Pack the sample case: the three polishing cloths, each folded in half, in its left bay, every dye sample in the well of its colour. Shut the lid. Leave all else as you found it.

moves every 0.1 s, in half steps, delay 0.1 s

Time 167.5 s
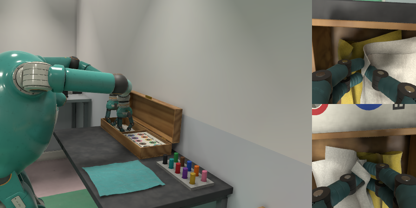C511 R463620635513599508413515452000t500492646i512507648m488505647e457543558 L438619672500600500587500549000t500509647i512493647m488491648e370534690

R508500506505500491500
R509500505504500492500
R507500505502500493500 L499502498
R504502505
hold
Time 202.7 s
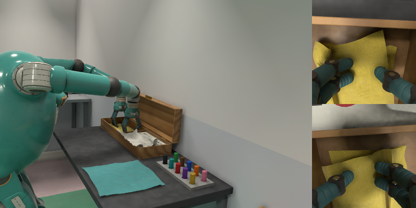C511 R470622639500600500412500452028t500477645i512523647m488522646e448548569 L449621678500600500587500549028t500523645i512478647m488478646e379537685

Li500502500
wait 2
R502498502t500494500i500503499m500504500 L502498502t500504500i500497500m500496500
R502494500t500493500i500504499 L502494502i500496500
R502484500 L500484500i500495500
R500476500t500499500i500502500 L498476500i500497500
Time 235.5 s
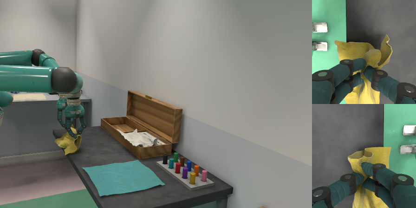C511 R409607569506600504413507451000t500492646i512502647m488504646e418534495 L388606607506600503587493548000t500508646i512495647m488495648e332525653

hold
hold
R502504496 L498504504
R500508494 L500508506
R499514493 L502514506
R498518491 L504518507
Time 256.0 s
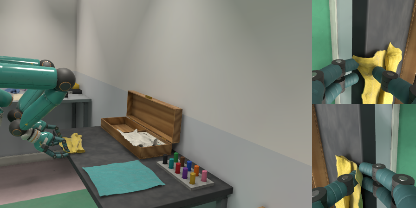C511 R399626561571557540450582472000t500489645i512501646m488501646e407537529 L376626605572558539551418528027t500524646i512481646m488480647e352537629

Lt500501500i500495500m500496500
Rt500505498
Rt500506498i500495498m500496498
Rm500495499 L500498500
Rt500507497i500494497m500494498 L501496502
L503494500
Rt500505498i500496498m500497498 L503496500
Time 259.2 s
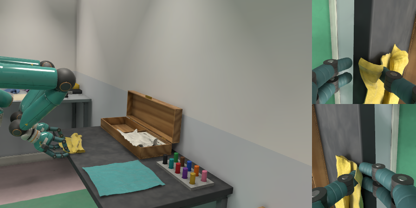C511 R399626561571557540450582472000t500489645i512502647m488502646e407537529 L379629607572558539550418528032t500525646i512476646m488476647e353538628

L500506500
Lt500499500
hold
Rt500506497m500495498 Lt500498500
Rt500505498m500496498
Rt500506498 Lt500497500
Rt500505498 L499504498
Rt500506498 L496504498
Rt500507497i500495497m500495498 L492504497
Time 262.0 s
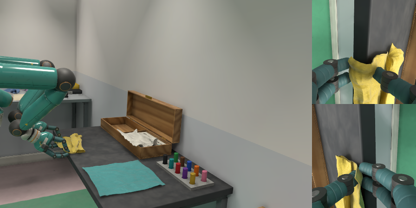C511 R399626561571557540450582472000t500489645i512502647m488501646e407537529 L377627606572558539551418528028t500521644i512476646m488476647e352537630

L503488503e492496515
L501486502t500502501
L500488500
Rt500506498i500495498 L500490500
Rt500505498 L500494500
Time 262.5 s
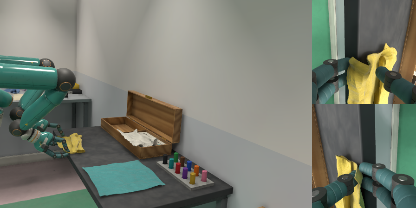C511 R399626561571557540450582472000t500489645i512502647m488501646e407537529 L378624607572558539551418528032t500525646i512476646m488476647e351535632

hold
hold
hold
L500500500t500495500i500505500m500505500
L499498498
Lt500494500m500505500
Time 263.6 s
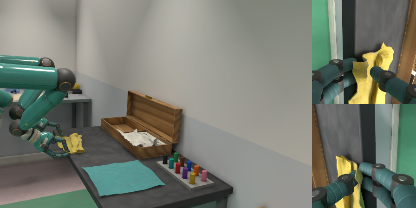C511 R399626561571557540450582472000t500489645i512502647m488502646e407537529 L377622606572558539551418528013t500515644i512484645m488485646e351534632

L500494500t500490497i500507498m500507498
L500494500t500502501i500500501m500499501
hold
hold
hold
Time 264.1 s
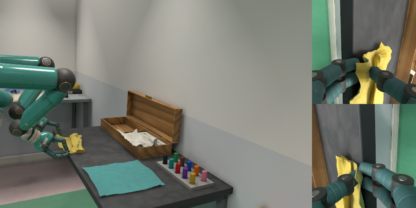C511 R399626561571557540450582472000t500489645i512502647m488502646e407537529 L377621606572558539551418528014t500516645i512485647m488485647e351533632

hold
Lt500496500i500504500m500505500
L500504500t500495500i500505500
L499506498t500495500i500505500m500506500
L499506498t500495500i500505500m500506500
L496504498t500495500i500505500m500506500
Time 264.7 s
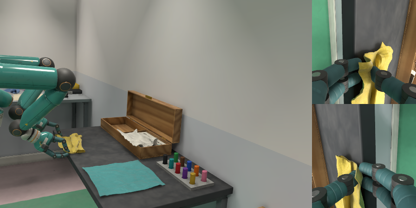C511 R399626561571557540450582472000t500489645i512501647m488502646e407537529 L377622606572558539551418528003t500511645i512490647m488490647e351534632

L496504498t500495500i500505500m500506500
L497506500t500495500i500506500m500506500
L497504500t500494500i500506500m500507500
L499502498t500494499i500506499m500506499
L499502498t500492496i500507497m500508496
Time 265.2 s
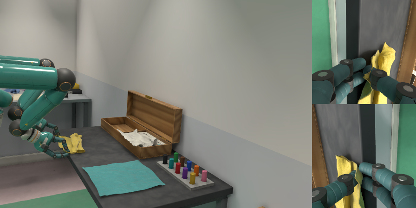C511 R399626561571557540450582472000t500489645i512501647m488502646e407537529 L376623606572558539551418528000t500507647i512495648m488495649e351536632

Lt500482491i500515493m500517492
Lt500474484i500521488m500523487
Lt500472483i500522488m500524487
hold
Lt500474484
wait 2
R501496502498500501500 L501496502
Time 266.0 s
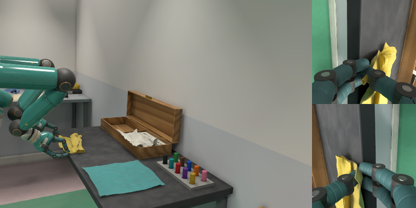C511 R399626561571557540450582472000t500489645i512501647m488502646e407537529 L376623606572558539551418528000t500505646i512499646m488497648e351536632

R503490500e507490486 L503490500500500503500
R504482502498500504500e511484477 L504484502498500504500
R504474502498500507500e514474474 L505478503497500505500
R504468502497500508500t500506497m500495498e513462475 L505474503494500508500e486466523
R507462505494500508500t500507497i500494497e510452475 L507466502495500510500e475464535
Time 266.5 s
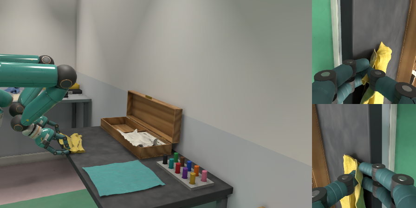C511 R400621561569562539446579470000t500489645i512502647m488501646e410532524 L377619606569562538554421530000t500505646i512499646m488497648e349529635

R508460506494500511500t500508497i500493497m500494498e512452463 L508464503495500510500
R507462505494500511500t500509496m500494497e516460451 L510466505494500511500
R508462503495500512500t500510496i500492496m500493496 L511466504493500514500
R511460506493500514500m500492496 L511464504493500514500
R511462506493500514500t500511495i500491495 L508468506493500514500
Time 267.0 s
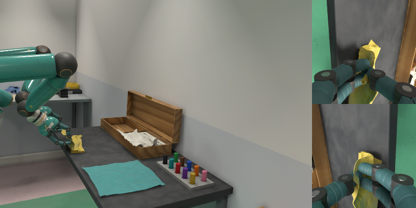C511 R402611562562571534438570466000t500490645i512501647m488501646e413518513 L379609607561571534563430534000t500505646i512499646m488497648e342516641

R511460506492500512500t500512495m500491496 L508466506492500512500
R510466505494500511500t500513494i500490495e493448474 L508470506494500511500
R508472506495500510500m500490495 L507476505495500510500
R507480505497500508500t500514493i500489494m500489494 L505484503495500507500
R505486503497500505500t500515493i500488494 L504488502
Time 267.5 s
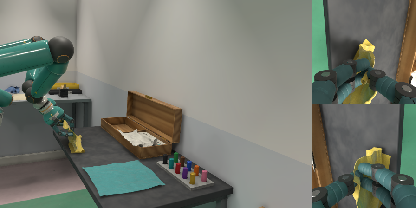C511 R404602563554578530431562462000t500490645i512501646m488501646e411507506 L381602608554578530569438538000t500505646i512499646m488497647e335506644

Rm500488494 L503494500498500501500
Rt500516492i500487494
Rt500517491i500487493m500487493
Ri500486493m500486493
Rt500518490i500486492m500486492
Rt500519490m500485492
Ri500485492
R500494500t500520489i500485491m500484491 L501494502501500502500
R501488502498500501500t500521489i500484491 L500488503500500503500e495482497
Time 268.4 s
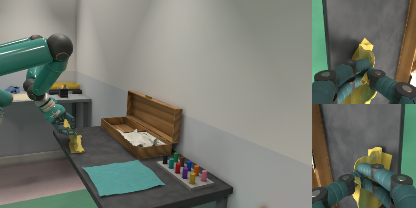C511 R405602564554579530431561462000t500491645i512499646m488501646e411505505 L381601608554579529569439538000t500505646i512499646m488497647e335505644

R504478502500500503500t500522488m500483491 L501478504e486472502
R504470502498500504500t500522487i500483490m500482490 L501470504498500504500e480470502
R505458503497500505500 L504458507497500505500e469460504
R508454503497500505500 L504454510497500505500
R508452503497500505500e483454472 L503452513497500505500
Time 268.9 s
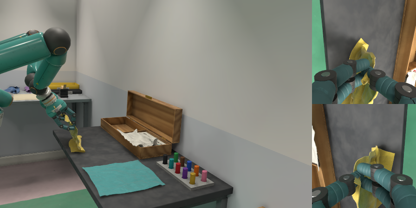C511 R406593564551581528429558461000t500491644i512499645m488500646e409497500 L382593610551581528571442539000t500505646i512499646m488497647e328496645

R508454503497500505500 L502454511497500508500
R508452503497500505500 L503452513498500507500
R510450505497500505500 L503450513497500505500e462464502
R510452505497500505500 L503454513
R510454505498500504500 L503454516500498503500m500522488
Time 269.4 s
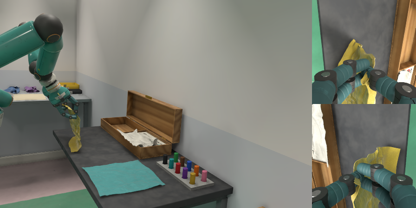C511 R408580565547585526426553459000t500491644i512499645m488500646e404488493 L382580613547585525574447541000t500505646i512499646m488498647e317486646

R508456506 L502458520500498503500
R508454509498500501500e482474486 L501456523500498503500
R509454511 L501456526500500503500
R508456512498502501500 L501456526e464484505
R509456513 L500456527500498503500
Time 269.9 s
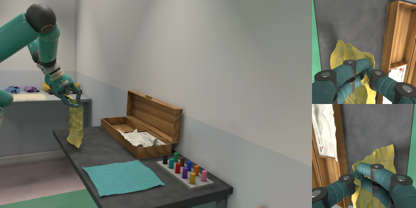C511 R409568569545586526425551458000t500491644i512499645m488500646e400482490 L383568617545586524575449541000t500505646i512500646m488498647e308482648

R510458515498502501500 L501458528
R509464513 L501466528
R508470509497502500500 L498472525
R507480505497502500500 L497480521503498503500
R507486502498502501500 L499488517
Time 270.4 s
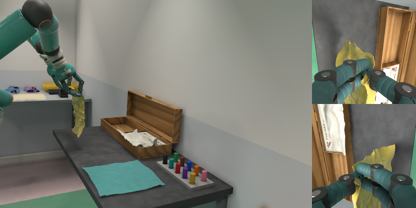C511 R410558573544586525425550458000t500491644i512499645m488500646e398479491 L384557622545586523576450541000t500505646i512500646m488498647e301481650

L498496513
hold
hold
hold
hold
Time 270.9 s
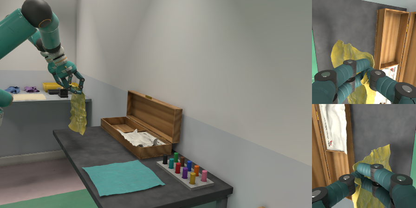C511 R410556574543587525424550457000t500491644i512499645m488500646e398479491 L384556623544587524576450541000t500505646i512500646m488498647e301480650

hold
hold
hold
hold
hold
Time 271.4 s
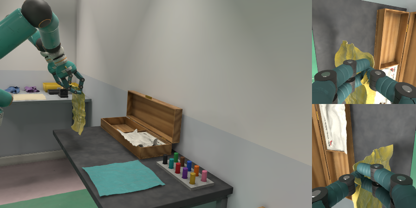C511 R410556574543587525424550457000t500491644i512499645m488500646e398479491 L384556623544587524576450541000t500505646i512500646m488498647e301480650

hold
hold
hold
hold
hold
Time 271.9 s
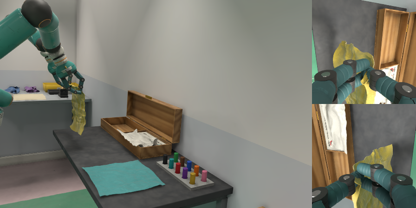C511 R410556574543587525424550457000t500491644i512499645m488500646e398479491 L384556623544587524576450541000t500505646i512500646m488498647e301480650

hold
hold
hold
hold
hold
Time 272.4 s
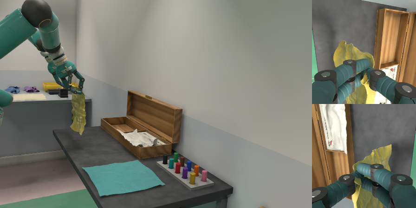C511 R410556574543587525424550457000t500491644i512499645m488500646e398479491 L384556623544587524576450541000t500505646i512500646m488498647e301480650

hold
hold
hold
hold
hold
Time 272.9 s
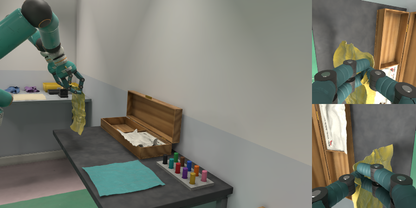C511 R410556574543587525424550457000t500491644i512499645m488500646e398479491 L384556623544587524576450541000t500505646i512500646m488498647e301480650

hold
hold
hold
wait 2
R504502499 L495504512
R501502504 L493502519
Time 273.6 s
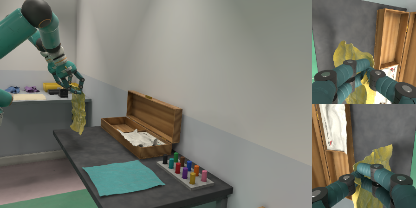C511 R410556575543587525424550457000t500491644i512499645m488500646e398479491 L384556623544586524576450541000t500505646i512500646m488498647e301481650

R498500513 L491500526
R494498521 L488500532
R492496531e491494535 L486498539
R489496536e487494540 L486496544e466508516
R488496537 L484496546e464510516
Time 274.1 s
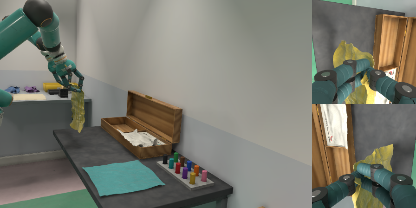C511 R408555582543587525424550458000t500491644i512499645m488500646e396478499 L381554630544587524576450541000t500505646i512500646m488498647e295483653

R486494539 L483496544e467510513
R487496540 L484496543
R487494540 L487492543500498500500
R488498535 L489496539
R489496530 L489498533
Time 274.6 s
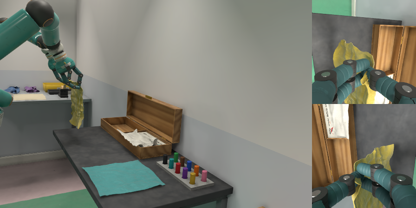C511 R404553593543587524424550458000t500491644i512499645m488500646e393478509 L378553641544587524576450542000t500505646i512500646m488498647e286486657

R493498522 L491498524
R496500514 L495498515
hold
hold
hold
hold
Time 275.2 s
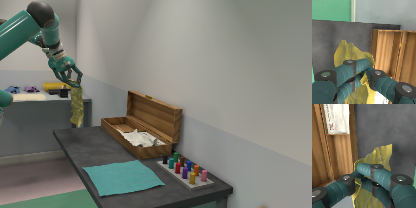C511 R403552597543587524424550458000t500491644i512499645m488500646e392478513 L377552644544587524576450542000t500505646i512500646m488498647e284487658

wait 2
R500500500 B503500500
B513500500
B526500500
B539499499
B550499499
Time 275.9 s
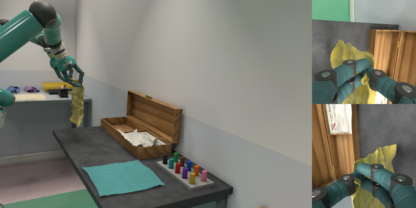C511 R408552600544586524424550458000t500491644i512499645m488500646e401478517 L382552647544586524576450542000t500505646i512500646m488498647e292487663

L505502503 B558499499
B562499500
B562499500
B559499499
B554499499
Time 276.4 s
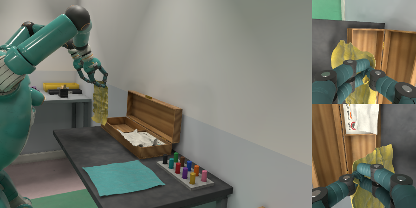C511 R438552615544587524424550458000t500491644i512499645m488500646e429478532 L412552662544587524576450542000t500505646i512500646m488498647e321487678

B545499500
B534500500
B521500500
hold
hold
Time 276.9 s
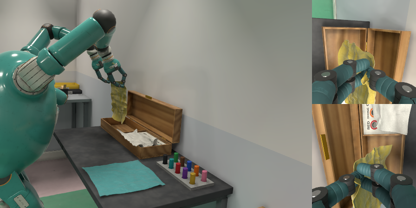C511 R455553624543587524424549458000t500491644i512499645m488500646e444478540 L429553672543587524576451542000t500505646i512500646m488498647e336487685

B500500500
hold
hold
hold
hold
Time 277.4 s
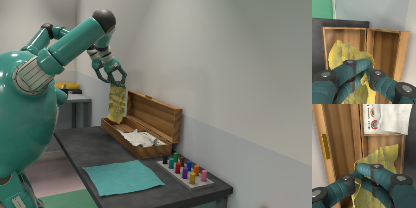C511 R455553624543587524424550458000t500491644i512499645m488500646e444478540 L429553671543587524576450542000t500505646i512500646m488498647e336487685

hold
L500500500
hold
hold
hold
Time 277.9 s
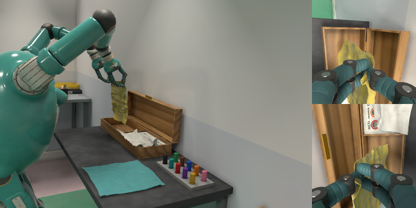C511 R455552624544587524424550458000t500491644i512499645m488500646e444478540 L429552671544587524576450542000t500505646i512500646m488498647e336487685

hold
hold
hold
hold
hold
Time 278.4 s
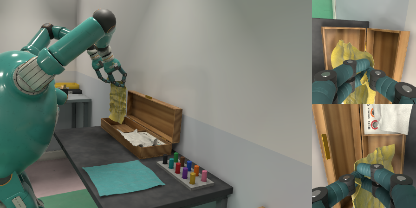C511 R455552624544587524424550458000t500491644i512499645m488500646e444478540 L429552671544587524576450542000t500505646i512500646m488498647e336487685

hold
hold
hold
hold
hold
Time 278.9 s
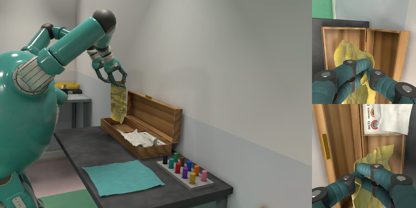C511 R455552624544587524424550458000t500491644i512499645m488500646e444478540 L429552671544587524576450542000t500505646i512500646m488498647e336487685

hold
hold
hold
hold
hold
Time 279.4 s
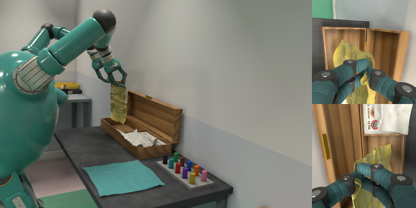C511 R455552624544587524424550458000t500491644i512499645m488500646e444478540 L429552671544587524576450542000t500505646i512500646m488498647e336487685

hold
hold
hold
hold
hold
